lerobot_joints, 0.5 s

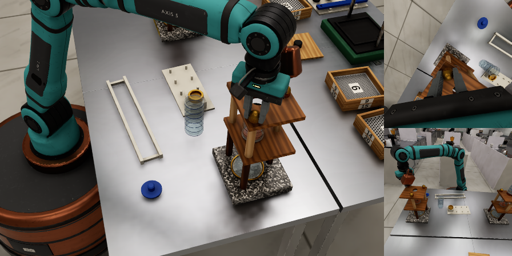R joints 67 17 71 0 92 -94, 359 -704 317, 0 0 -100, -46 89 0, 24. Base. Camera -143 -1150 1008, 39 54 -75, 81 -59 0
{"j1.pos": 67.1, "j2.pos": 16.8, "j3.pos": 70.8, "j4.pos": 0.1, "j5.pos": 92.1, "j6.pos": -94.4, "grip.pos": 22, "forward.pos": 0.0, "left.pos": 0.0, "turn_left.pos": 0.0}

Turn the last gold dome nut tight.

{"j1.pos": 67.0, "j2.pos": 16.9, "j3.pos": 70.8, "j4.pos": -0.1, "j5.pos": 92.1, "j6.pos": -26.5, "grip.pos": 11, "forward.pos": 0.0, "left.pos": -0.1, "turn_left.pos": 0.0}
